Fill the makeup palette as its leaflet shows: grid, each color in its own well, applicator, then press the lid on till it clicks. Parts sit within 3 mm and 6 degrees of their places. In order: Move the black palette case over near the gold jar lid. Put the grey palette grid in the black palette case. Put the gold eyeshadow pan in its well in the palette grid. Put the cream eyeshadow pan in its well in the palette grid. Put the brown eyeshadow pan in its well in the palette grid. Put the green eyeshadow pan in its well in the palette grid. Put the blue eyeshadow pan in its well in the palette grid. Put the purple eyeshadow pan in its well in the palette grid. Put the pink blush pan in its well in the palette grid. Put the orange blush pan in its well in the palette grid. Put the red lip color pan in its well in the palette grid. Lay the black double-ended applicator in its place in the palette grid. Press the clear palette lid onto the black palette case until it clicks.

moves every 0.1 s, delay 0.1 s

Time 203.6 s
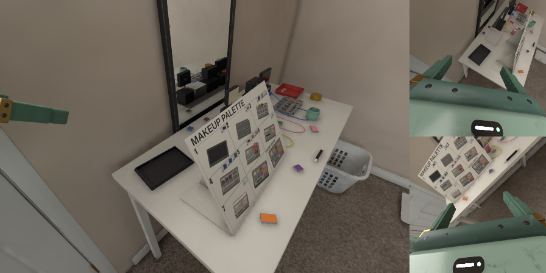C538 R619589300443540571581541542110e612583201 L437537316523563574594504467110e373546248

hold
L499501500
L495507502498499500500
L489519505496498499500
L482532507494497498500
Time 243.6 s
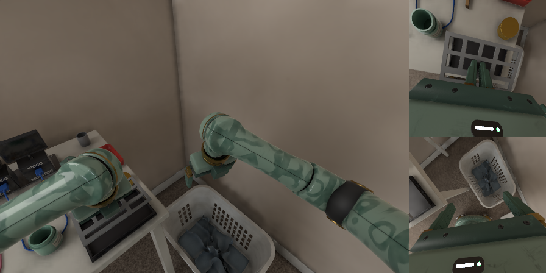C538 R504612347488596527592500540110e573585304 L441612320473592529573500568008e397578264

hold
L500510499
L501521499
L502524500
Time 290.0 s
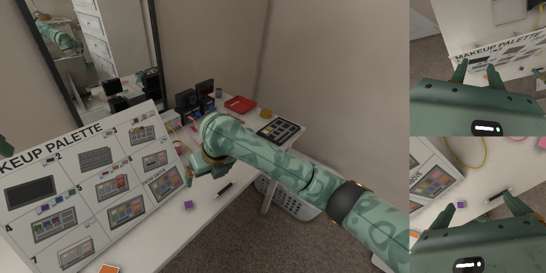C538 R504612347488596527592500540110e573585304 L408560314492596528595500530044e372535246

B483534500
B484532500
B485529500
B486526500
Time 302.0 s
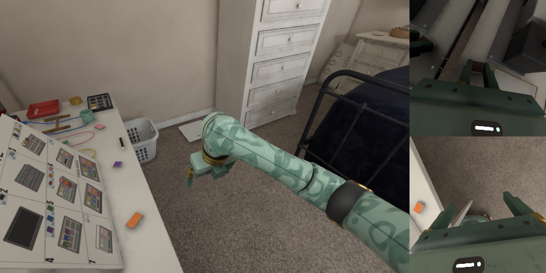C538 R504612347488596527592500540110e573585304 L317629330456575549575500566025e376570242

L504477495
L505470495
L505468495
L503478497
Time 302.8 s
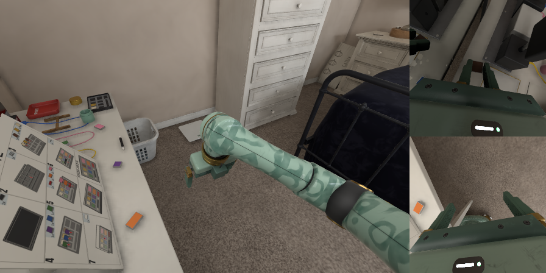C538 R504612347488596527592500540110e573585304 L319616327457576549575500566025e371564234

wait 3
L500499499
hold
hold
L500499500
L501493502
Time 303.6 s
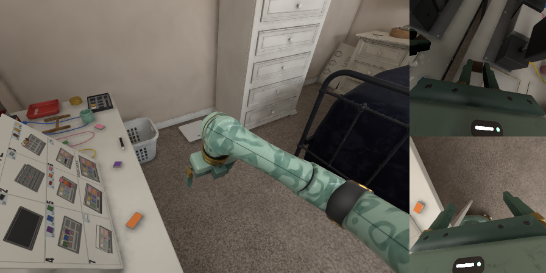C538 R504612347488596527592500540110e573585304 L319615327457576549575500566025e371564234

L503483507
L505469512500501500500
L507457518500502500500
L507448522500502500500
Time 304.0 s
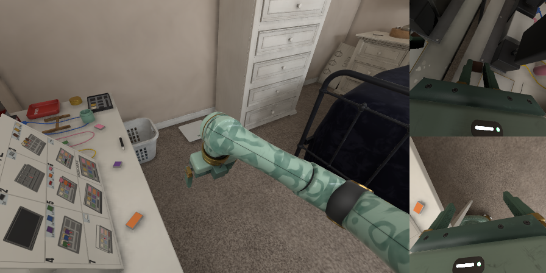C538 R504612347488596527592500540110e573585304 L320609330457576549575500566025e371562235

L508444524500502500500
L508443524500503500500
L508443523
L509442524500502500500
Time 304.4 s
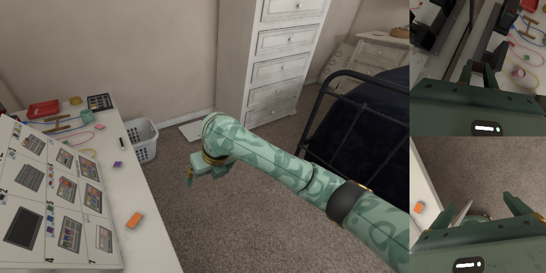C538 R504612347488596527592500540110e573585304 L324586340459576551578500563025e373555245

L509443524500502501500
L514445522500503501500
L522448517500504500500
L535458508500506500500
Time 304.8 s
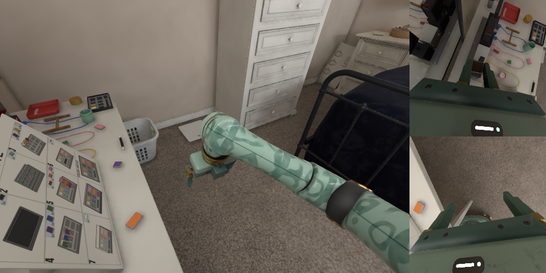C538 R504612347488596527592500540110e573585304 L328562350461576552580500559025e379542259

L549475497500508500500e490504484
L557489488500509500500e483511475
L561495485500509499500e485509476
L562496485499509499500
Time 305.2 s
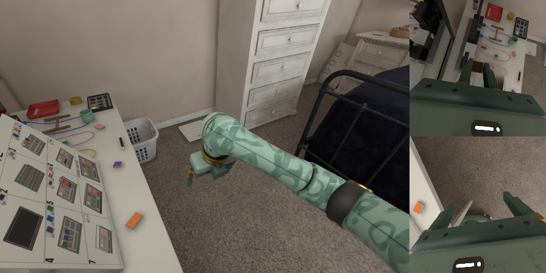C538 R504612347488596527592500540110e573585304 L347549350466575557586501551025e377541255

L562496485499510499500
L563496485499510499500
L562496484499510499500
L562496484499509499500
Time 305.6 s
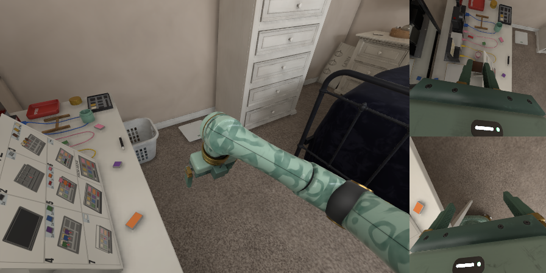C538 R504612347488596527592500540110e573585304 L374546343474575561592501539025e373543249

L562496485499509498500
L563496485499510499500
L563496484499510499500
L563495484499509499500
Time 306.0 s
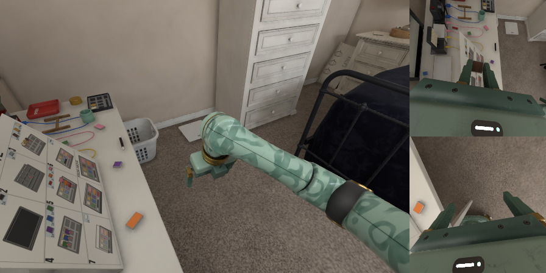C538 R504612347488596527592500540110e573585304 L400544336482575564597501526025e374540250

L563495484499509499500
L563498484499510499500
L562503484499510499500
L553516485500508499500
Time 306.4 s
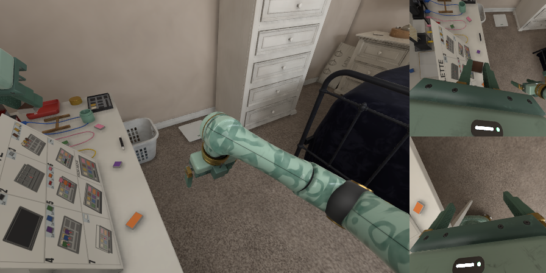C538 R504612347488596527592500540110e573585304 L426542329491575565599501512025e378535257

L539533487
L524538490499502499500
L513530493
L507518495
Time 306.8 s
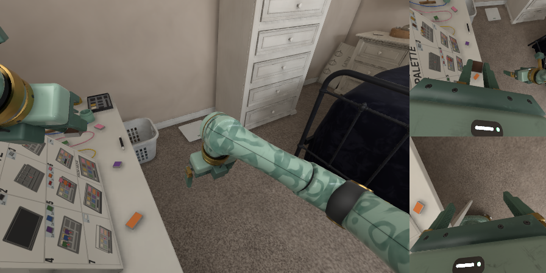C538 R504612347488596527592500540110e573585304 L443553324496575566600500505025e382537263

L504508497
L501502499
hold
hold
